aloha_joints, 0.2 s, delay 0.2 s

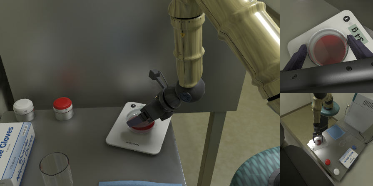R joints 58 52 -11 130 147 49 11, 323 -426 59, 55 -43 -72, -63 -78 -1, 93. Torso joints 777. Camera 376 285 647, -6 -81 -58, -100 7 0
[1.006, 0.904, -0.194, 2.263, 2.564, 0.857, 0.184, 0.84, 0.777]

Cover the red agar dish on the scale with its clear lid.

[1.006, 0.925, -0.195, 2.258, 2.570, 0.872, 0.177, 0.82, 0.777]
